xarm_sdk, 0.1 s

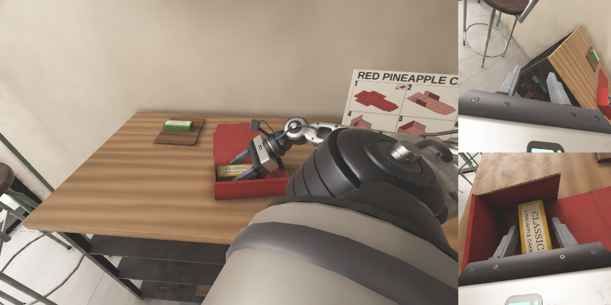R 277 -405 881, 61 47 -64, 61 -79 0, 64. L 537 244 997, 56 -60 -57, -43 -80 41, 50. Base. Head -57 39. Camera 86 -72 1265, 42 -65 -63, -84 -54 0
right.set_servo_cartesian([277.2, -405.2, 880.8, 179.8, -50.1, 37.8])
right.set_gripper_position(492)
left.set_servo_cartesian([537.5, 243.6, 996.7, 144.1, -45.2, -1.2])
left.set_gripper_position(386)
base.move(0.0, 0.0, 0.0)
head.move(-57.3, 39.1)

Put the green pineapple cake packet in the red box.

right.set_servo_cartesian([276.9, -405.9, 890.9, 179.7, -50.0, 37.8])
base.move(-0.1, 0.0, 0.0)
head.move(-57.2, 39.1)
